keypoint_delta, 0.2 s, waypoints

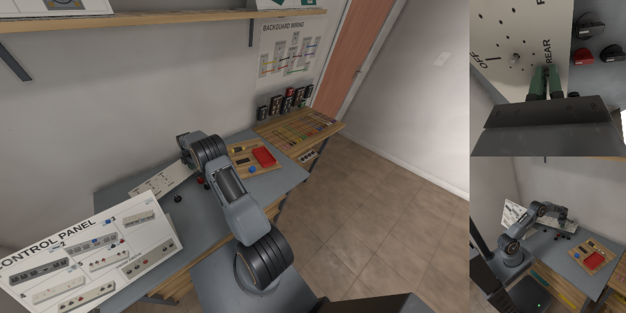R -246 677 602, -1 100 0, 79 1 -61, 9. Base. Camera 750, 0 71 71, 100 0 0

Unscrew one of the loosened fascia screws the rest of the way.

R500500500503501485497501515 B500500500
